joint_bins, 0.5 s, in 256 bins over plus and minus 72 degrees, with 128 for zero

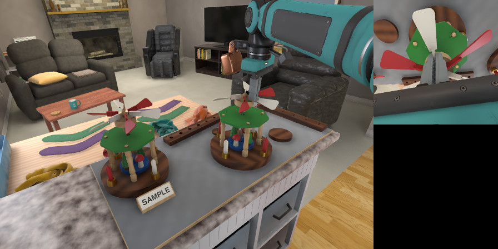R joints 37 -6 92 1 92 -39, 485 -320 1099, 4 -1 -100, -2 100 -1, 3. Camera 177 256 1350, 64 -60 -48, -70 -71 -5

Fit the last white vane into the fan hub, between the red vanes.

128 128 128 128 128 128 0
